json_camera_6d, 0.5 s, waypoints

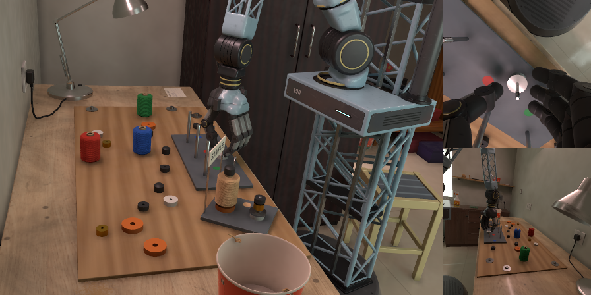R 5 -11 1388, -10 91 40, 83 30 -47, 41, tips 0 -34 176, 30 31 178, 0 31 178, -30 31 178. Camera 623, 11 -91 -41
{"arm": {"position": [0.005, -0.011, 1.388], "rotation": [0.547, -0.287, 0.786, 0.831, 0.298, -0.469], "gripper": 0.041, "thumb": [0.000, -0.034, 0.176], "index": [0.030, 0.031, 0.178], "middle": [0.000, 0.031, 0.178], "ring": [-0.030, 0.031, 0.178]}}

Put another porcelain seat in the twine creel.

{"arm": {"position": [-0.002, -0.088, 1.312], "rotation": [0.518, -0.302, 0.801, 0.850, 0.285, -0.442], "gripper": 0.043, "thumb": [0.000, -0.035, 0.176], "index": [0.030, 0.032, 0.178], "middle": [0.000, 0.032, 0.178], "ring": [-0.030, 0.032, 0.178]}}
